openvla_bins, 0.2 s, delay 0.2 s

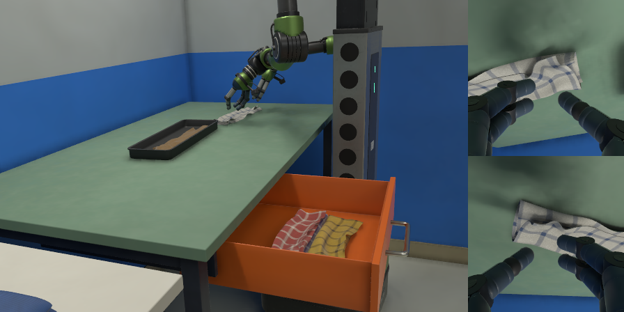R 104 -274 2083, -44 85 30, -6 31 -95, 24, tips 0 -22 146, 12 20 147, -12 20 147. L -2 -207 1875, -34 77 55, -76 12 -64, 24, tips 0 22 145, 12 -20 146, -12 -20 147. Base. Camera 1204, -5 -96 -28

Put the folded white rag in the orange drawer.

128 128 128 128 128 128 50 128 128 128 128 128 128 128 128 128 128 128 128 129 128 128 50 128 128 128 128 128 128 128 128 128 128 128 128
